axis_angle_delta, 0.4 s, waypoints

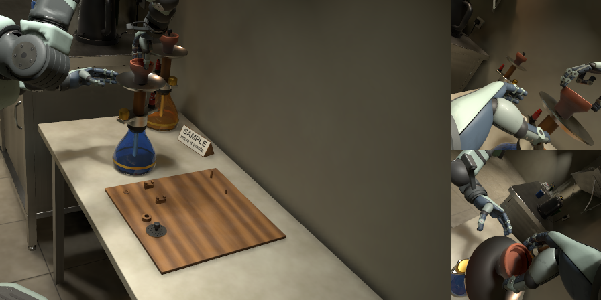R 466 -237 352, 2 -1 -100, 65 76 1, 68, tips 13 -2 104, 21 79 105, 5 80 105, -8 35 47. L 451 -138 270, 16 -99 -1, -99 -16 0, 76, tips 12 5 104, 18 -83 105, 3 -84 105, -10 -83 102. Base. Camera -751 -937 834, 84 28 -46, 39 -91 15

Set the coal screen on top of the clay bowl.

right position: -1.6 -4.6 3.0; rotation: 0.02 0.07 -1.00 6.6; gripper: 8.0; thumb: -0.1 -0.3 0.1; index: -0.1 0.4 0.0; middle: 0.0 0.5 0.0; ring: 0.0 -0.2 0.9
left position: 0.0 0.0 0.0; thumb: 0.0 0.0 0.0; index: 0.0 -0.1 0.0; middle: 0.0 0.0 0.0; ring: 0.0 0.0 0.0
base: 0.0 0.0 0.0
